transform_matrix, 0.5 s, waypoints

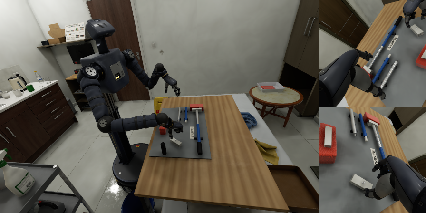R 574 -167 911, -1 0 -100, 42 91 0, 35, tips 15 12 125, 15 81 126, 6 43 74, -10 40 66, -21 39 60. L 469 140 1054, 0 0 -100, -96 30 0, 96, tips 15 12 123, 23 -106 124, 6 -106 125, -10 -40 66, -21 -39 59. Base. Camera 839 -858 1583, -38 77 -51, 92 36 -14
right matrix: -0.907 0.420 -0.007 0.574 0.420 0.907 0.000 -0.167 0.007 -0.003 -1.000 0.911; gripper: 0.035; thumb: 0.015 0.012 0.125; index: 0.015 0.081 0.126; middle: 0.006 0.043 0.074; ring: -0.010 0.040 0.066; little: -0.021 0.039 0.060
left matrix: -0.295 -0.955 0.002 0.469 -0.955 0.295 0.003 0.140 -0.004 -0.001 -1.000 1.054; gripper: 0.096; thumb: 0.015 0.012 0.123; index: 0.023 -0.106 0.124; middle: 0.006 -0.106 0.125; ring: -0.010 -0.040 0.066; little: -0.021 -0.039 0.059
base: 0.000 0.000 0.000

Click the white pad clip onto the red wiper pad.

right matrix: -0.906 0.423 -0.002 0.573 0.423 0.906 0.000 -0.167 0.002 -0.001 -1.000 0.902; thumb: 0.015 0.013 0.125; middle: 0.006 0.044 0.075; ring: -0.010 0.040 0.065
left matrix: -0.295 -0.955 0.002 0.468 -0.955 0.295 0.003 0.140 -0.004 -0.001 -1.000 1.055
